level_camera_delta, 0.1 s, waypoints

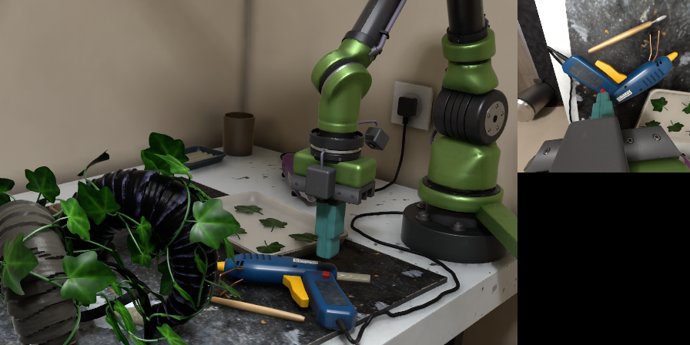R 108 374 928, 0 100 0, -84 0 54, 0. Camera 1194, 1 29 96, 100 -5 0

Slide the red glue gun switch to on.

R500521499501500501500
